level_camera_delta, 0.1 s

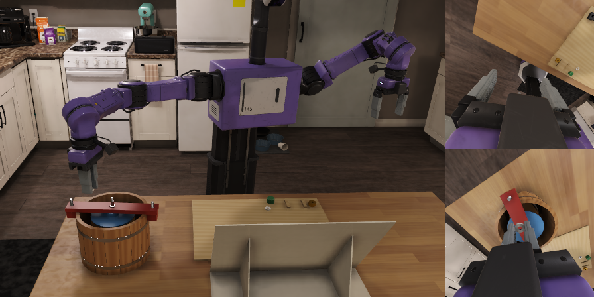R -350 593 1025, 1 100 0, 22 0 98, 21. L 574 472 1368, 0 100 0, -93 0 -37, 94. Base. Camera 1695, 1 41 91, 100 -3 0

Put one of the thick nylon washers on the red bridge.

R447502502499516502494 L500500500 B500500500
